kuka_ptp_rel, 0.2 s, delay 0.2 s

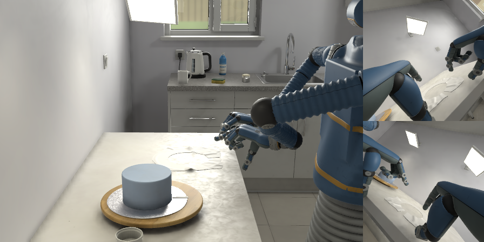R joints 106 96 21 111 -111 39 -4, 513 -502 67, 65 28 -71, 65 28 70, 41, tips 26 27 198, 27 117 200, 11 70 120, -18 65 106. L joints 75 -12 54 102 -11 96 -60, 513 -290 82, 63 -28 -72, -67 27 -69, 119, tips 31 29 192, 27 -161 199, 11 -70 120, -18 -65 107. Torso joints 278. Camera 702 1648 765, 2 -96 -27, -100 -2 0

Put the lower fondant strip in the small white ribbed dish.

R: PTP_REL {A1 -1.25, A2 3.08, A3 5.02, A4 2.57, A5 -0.31, A6 -5.82, A7 0.93}
R: GRIP(36.3)
L: PTP_REL {A1 1.82, A2 2.90, A3 2.82, A4 4.46, A5 3.73, A6 1.22, A7 -1.88}
L: GRIP(114.2)
L: SET_thumb({thumb_x -1.8, thumb_y -27.3, thumb_z 12.8})
SET_torso({t1 1.1})
